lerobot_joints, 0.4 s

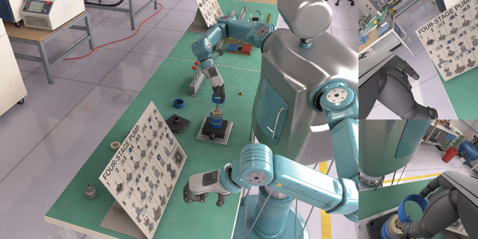R joints 50 76 -51 135 110 -70 -42, 261 -218 1000, -17 -1 -99, -9 100 0, 33, tips 15 15 124, 15 82 125, 6 44 63. L joints 64 70 -37 96 88 -76 2, 506 386 1108, -5 -13 -99, -94 34 0, 44, tips 15 -6 124, 15 -87 125, 6 -44 74. Torso joints 338. Base. Camera 683 884 1783, -17 -77 -62, -98 22 0
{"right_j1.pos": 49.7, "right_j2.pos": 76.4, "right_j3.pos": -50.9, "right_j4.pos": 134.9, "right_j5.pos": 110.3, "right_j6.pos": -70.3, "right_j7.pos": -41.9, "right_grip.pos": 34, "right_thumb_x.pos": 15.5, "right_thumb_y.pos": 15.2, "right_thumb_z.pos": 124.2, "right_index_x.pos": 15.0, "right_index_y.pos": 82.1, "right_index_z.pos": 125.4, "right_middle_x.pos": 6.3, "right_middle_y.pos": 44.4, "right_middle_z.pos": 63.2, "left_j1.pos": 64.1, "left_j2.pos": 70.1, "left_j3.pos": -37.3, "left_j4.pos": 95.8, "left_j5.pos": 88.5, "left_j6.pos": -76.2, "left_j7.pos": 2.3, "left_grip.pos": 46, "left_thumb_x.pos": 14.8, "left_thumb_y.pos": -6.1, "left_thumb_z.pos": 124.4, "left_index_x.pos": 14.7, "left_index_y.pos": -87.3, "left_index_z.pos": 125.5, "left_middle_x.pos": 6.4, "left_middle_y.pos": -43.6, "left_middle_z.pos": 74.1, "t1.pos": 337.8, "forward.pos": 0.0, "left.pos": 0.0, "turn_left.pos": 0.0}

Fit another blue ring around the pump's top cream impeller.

{"right_j1.pos": 48.1, "right_j2.pos": 76.3, "right_j3.pos": -51.8, "right_j4.pos": 134.1, "right_j5.pos": 109.0, "right_j6.pos": -69.2, "right_j7.pos": -43.3, "right_grip.pos": 19, "right_thumb_x.pos": 16.3, "right_thumb_y.pos": 31.5, "right_thumb_z.pos": 121.5, "right_index_x.pos": 16.2, "right_index_y.pos": 66.2, "right_index_z.pos": 123.5, "right_middle_x.pos": 6.3, "right_middle_y.pos": 43.9, "right_middle_z.pos": 63.8, "left_j1.pos": 64.1, "left_j2.pos": 70.1, "left_j3.pos": -37.3, "left_j4.pos": 95.8, "left_j5.pos": 88.5, "left_j6.pos": -76.2, "left_j7.pos": 2.3, "left_grip.pos": 46, "left_thumb_x.pos": 14.8, "left_thumb_y.pos": -6.2, "left_thumb_z.pos": 124.4, "left_index_x.pos": 14.7, "left_index_y.pos": -87.5, "left_index_z.pos": 125.5, "left_middle_x.pos": 6.4, "left_middle_y.pos": -43.4, "left_middle_z.pos": 73.7, "t1.pos": 337.8, "forward.pos": 0.0, "left.pos": 0.0, "turn_left.pos": 0.0}
